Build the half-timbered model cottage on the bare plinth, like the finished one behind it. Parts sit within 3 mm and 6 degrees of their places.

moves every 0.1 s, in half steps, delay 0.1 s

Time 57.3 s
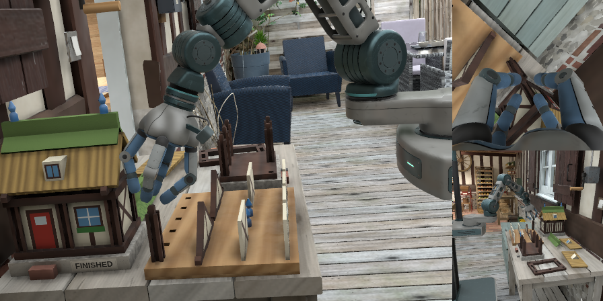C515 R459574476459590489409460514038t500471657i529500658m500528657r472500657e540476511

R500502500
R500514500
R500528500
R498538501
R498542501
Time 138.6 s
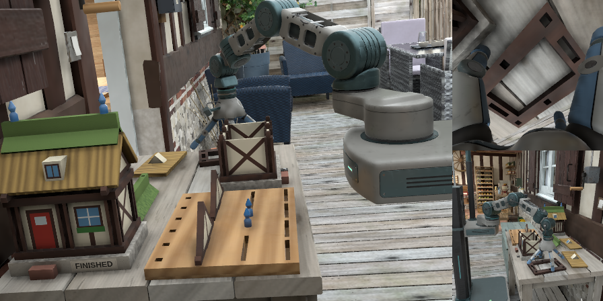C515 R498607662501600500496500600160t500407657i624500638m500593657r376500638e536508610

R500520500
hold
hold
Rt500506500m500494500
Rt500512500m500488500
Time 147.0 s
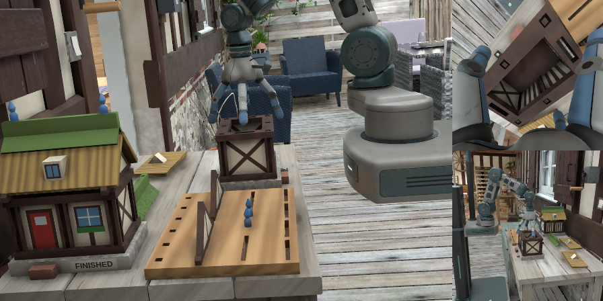C515 R509569602499600500400499508160t500408658i613500647m500592658r387500647e564467572

hold
Ri492500503
Rr503500501
hold
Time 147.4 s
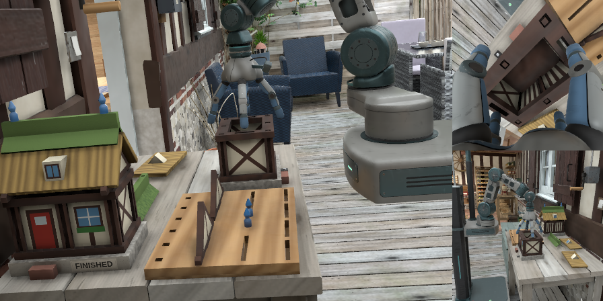C515 R509569602499600500400499508160t500407658i595500657m500593657r405500658e564467572

R496498493500498500500t500512500i488500500m500488500r512500500
R490494479500494500500i488500500
R482488457500486500500t500511500i489500500m500489500r511500500
R475484432500476500500t500510499i490500499m500490499r509500499
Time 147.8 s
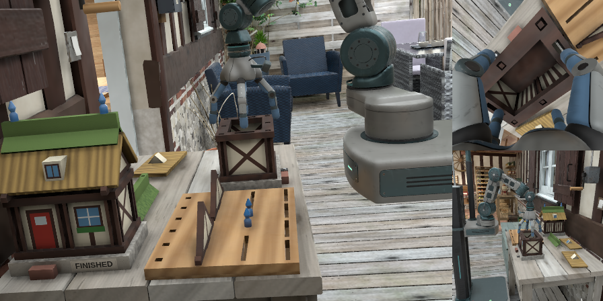C515 R507568598499600500400499503145t500418658i582500658m500582658r417500658e564467570

R469482416500470500500t500511499i489500499m500489499r510500499
R465486409500468500500t500510500i489500500m500489500r510500500
R464490405500468500500t500512500i488500500m500488500r511500500
R464496405500468500500t500512500i487500500m500488500r512500500
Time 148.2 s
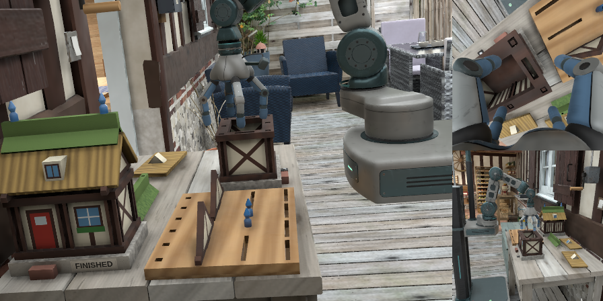C515 R501565581499600500402499483124t500429658i572500657m500572657r427500658e563466566

R464502405500466500500t500511500i488500500m500488500r511500500
R464510407500466500500t500512500i488500500m500488500r511500500
R464518407500468500500t500512500i488500500m500488500r511500500
R464526407500468500500t500512500i488500500m500488500r511500500
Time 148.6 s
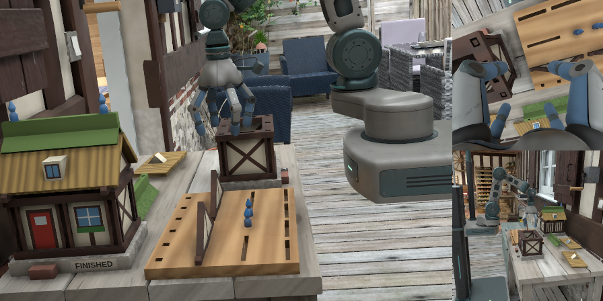C515 R492567558499600501410499457091t500446658i556500658m500556658r441500658e555466559

R466534413499470498500t500512500i488500500m500488500r512500500e449514477
R470544421499472498500t500512500i488500500m500488500r512500500
R478546440498480501500t500512500i488500500m500488500r512500500
R486540465498488501500t500512500i488500500m500488500r513500500
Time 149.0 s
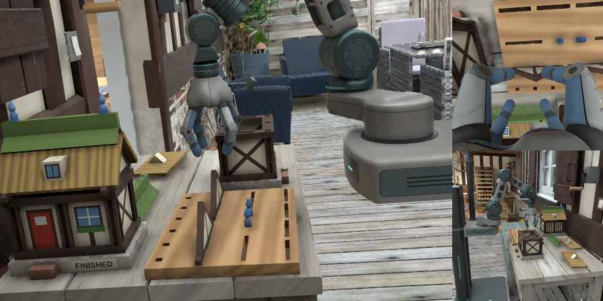C515 R487574543500600500420500441067t500459658i544500658m500545658r453500658e546468555

R495528488t500505500i489500500m500489500r513500500
Rt500504500i495500500m500495500r506500500
R500502500i496500500m500495500r506500500
Rt500505499i496500499m500496499r504500499
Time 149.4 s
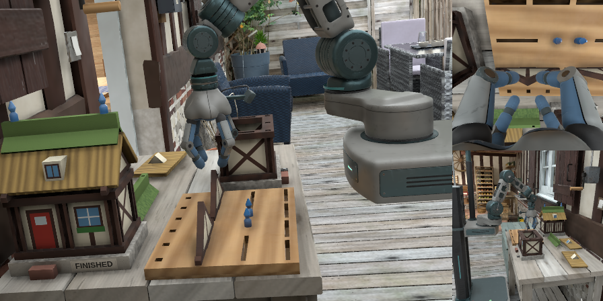C515 R485579540500600500422500438048t500467658i533500658m500534658r465500658e541470552

Rt500501500i499500500m500499500r502500500
R498510501i499500500m500499500r502500500
R497526500r501500500
R497542500
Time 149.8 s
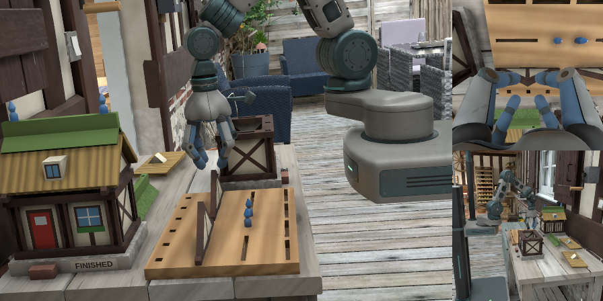C515 R485581540500600500422500438044t500469658i531500657m500532657r468500658e541470552

R499550498501500502500
R500548500
R500542500
R500530500
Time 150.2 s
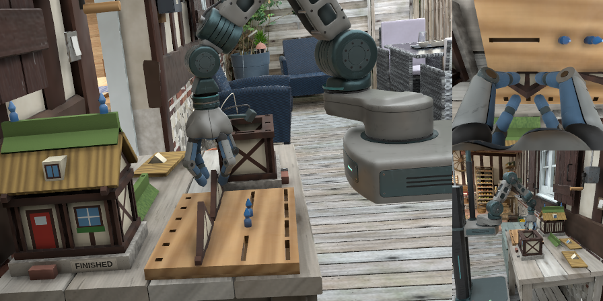C515 R485592540499600500422500438044t500469658i531500657m500531658r468500658e533474550

hold
hold
hold
Rt500512500i488500500m500488500r512500500
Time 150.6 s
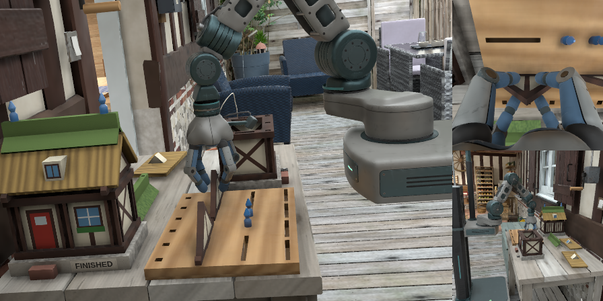C515 R485594540499600500422499438044t500469658i531500657m500531658r468500658e532474550

hold
Rt500513500i488500500m500488500r513500500
Rt500502499i497500499m500497499r503500499
Rt500506497i491500496m500491496r509500496
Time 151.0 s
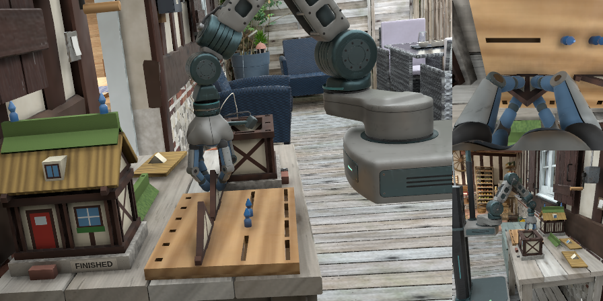C515 R485594540499600500422499438021t500480658i520500658m500521658r479500658e532474550

Rt500511494i483500491m500483491r517500491
Rt500515492i478500488m500478488r522500488
Ri480500489
R500492500
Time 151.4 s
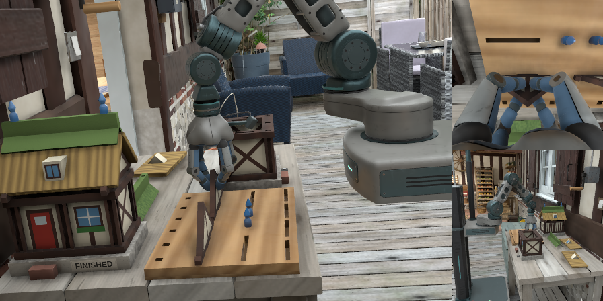C515 R485594540499600500422499438017t500483656i518500656m500518656r482500656e532474550

R500478500t500512494
R501468502
R501464502
R500472500
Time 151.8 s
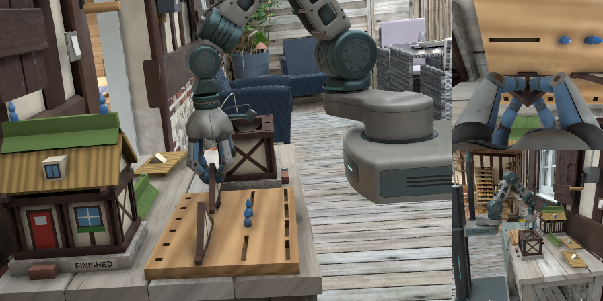C515 R485588540499600500422499438017t500483656i518500656m500518656r482500656e536472551

R500486500
hold
hold
R500482500
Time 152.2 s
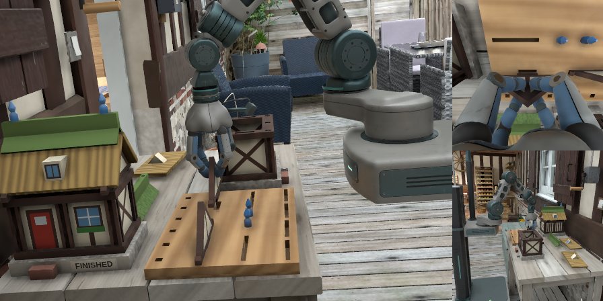C515 R485586540499600500422499438017t500483656i518500656m500518656r482500656e537471551

R500460503500502500500
R502432509500506500500
R505410519500510500500
R510400531500516500500
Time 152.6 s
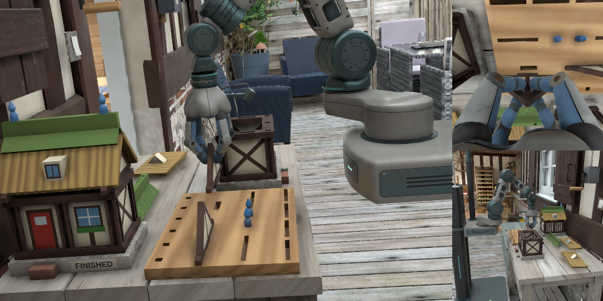C515 R485575541499600500420499440017t500483656i518500656m500518656r482500656e542469552

R513402541499520498500
R517410554499528498500
R520418564502532499500
R522428570502536499500
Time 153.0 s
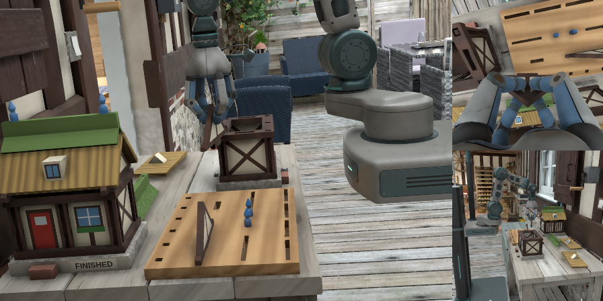C515 R489553553499600500409499458017t500483656i518500656m500518656r482500656e558465558

R521438571500538500500
R521450571500538500500
R522460573502538499500
R522468573502536499500
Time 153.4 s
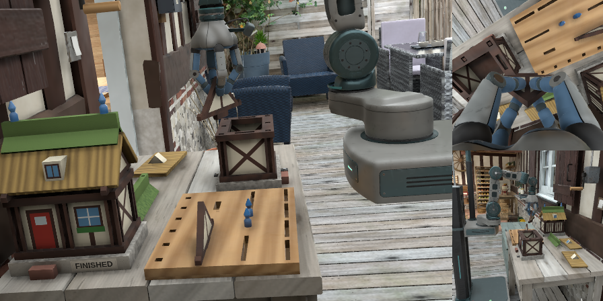C515 R493542568499600501401499485017t500483656i518500656m500518656r482500656e565464560

R521476571500536500500e514502517
R521484571500538500500
R522490573500538500500
R521496571500538500500
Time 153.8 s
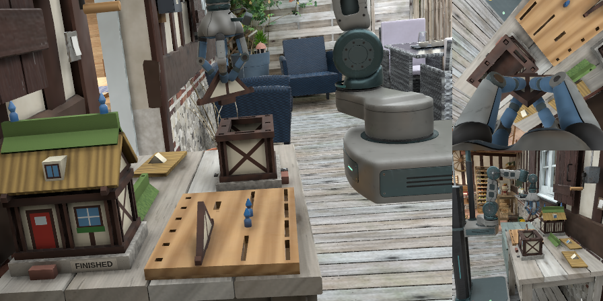C515 R498538584499600500401499513017t500483656i518500656m500518656r482500656e567464563

R521502571500536500500
R524508572500536500500
R521512571503538500500
R521516571503538500500
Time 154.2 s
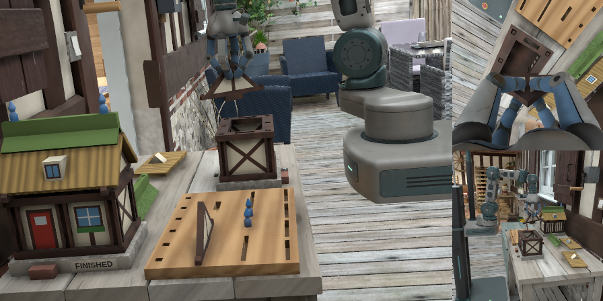C515 R502539598499600500407499536017t500483656i518500656m500518656r482500656e567465566

R521520571500538500500
R522524573500536500500
R522528573501536502500
R521536569501536502500
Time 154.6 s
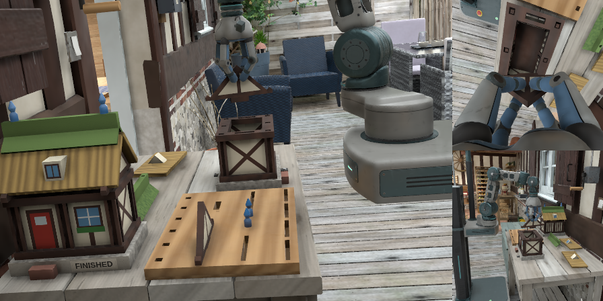C515 R506544614499600501420499560017t500483656i518500656m500518656r482500656e565466571

R520544564503534500500
R514544545502524499500
R508536525500512500500
R504520507501504502500
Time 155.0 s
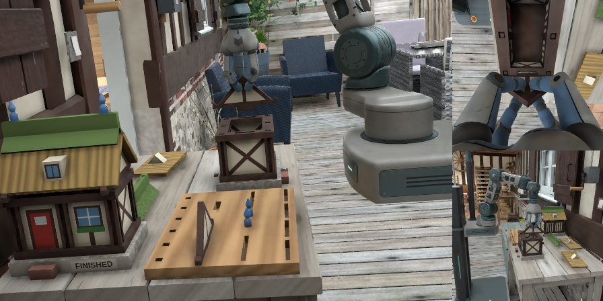C515 R510554626500600501435499576017t500483656i518500656m500518656r482500656e562469578

R501506502
hold
hold
hold
R499508498
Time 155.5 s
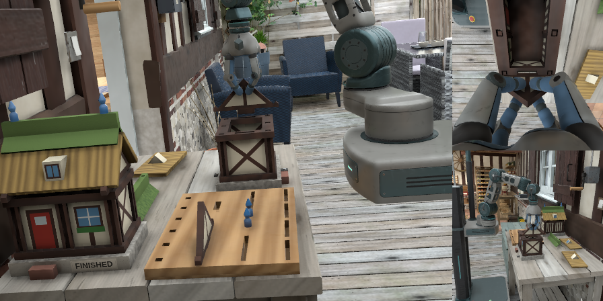C515 R510554626499600501436498576017t500483656i518500656m500518656r482500656e562469578

R499518498e501506507
R500522500
R503520500
R500518500
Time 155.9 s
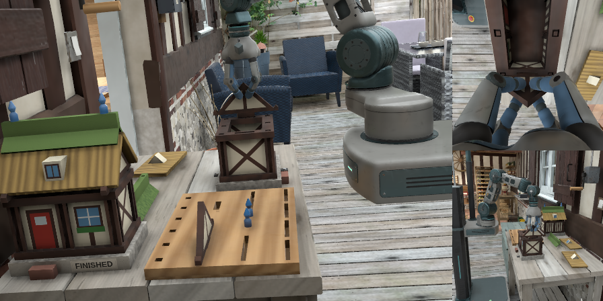C515 R510558626499600501435498576017t500483656i518500656m500518656r482500656e562470579

R499516498
R500510500
hold
hold
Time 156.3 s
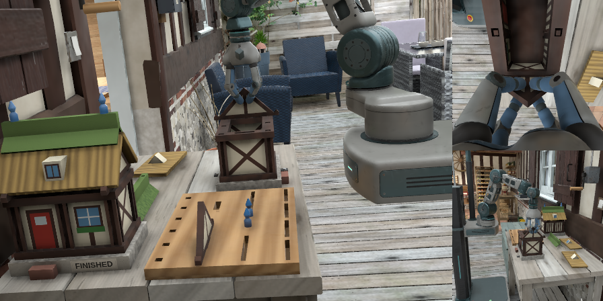C515 R510561626499600502435498576019t500482657i519500657m500519657r480500657e561470580

Rt500506497i490500495m500490495r510500495
Rt500500501i500500501m500501500r499500500
Rt500498500i502500500m500502500r498500500
Rt500496500i504500500m500504500r496500500
Rt500492500i508500500m500507500r493500500
Rt500490500i510500500m500509500r491500500
Rt500493501i508500501r493500501
Ri503500501m500503501r497500501
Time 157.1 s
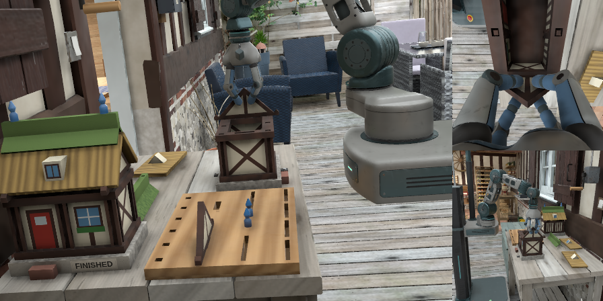C515 R510561626499600502435498576032t500475657i525500657m500525657r475500657e561470580

R500490500t500500501
R500472500
R499452498
R499434496
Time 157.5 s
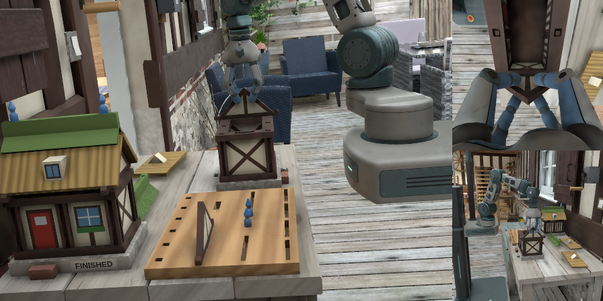C515 R510558626499600501435498576038t500471658i528500658m500529658r471500658e562470579

R496440480t500497500i503500500m500503500r497500500
R490462454499502498500
R482490426
R476510406
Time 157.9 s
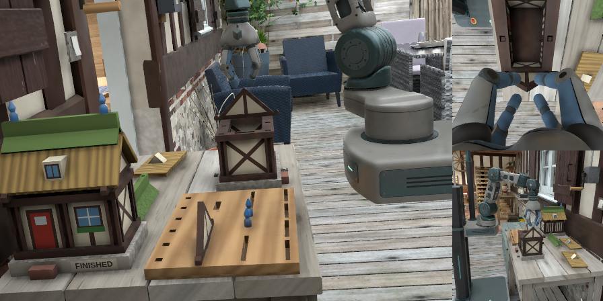C515 R509547619499600501436499577042t500469658i530500658m500531658r469500658e565467573

R474520394
R474522394e510492468
R474522394e506494476
R477522394
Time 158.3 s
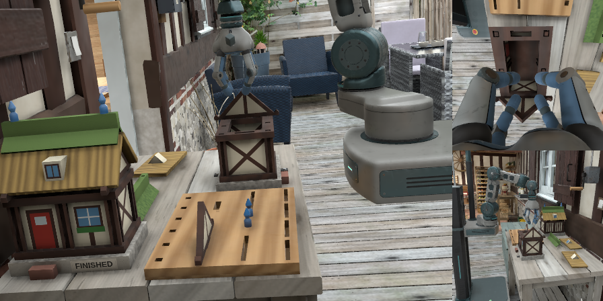C515 R504550599499600502436498577044t500469658i531500658m500531658r469500658e566465567

R475524393500502500500
R474524394
R474524394497500500500
R475522393497500500500
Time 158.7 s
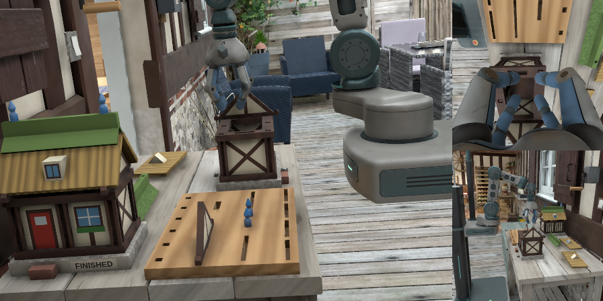C515 R498556574500600502437498578044t500469658i531500658m500531658r469500658e564464560

R475522393
R474522394
R474524394
R474524394
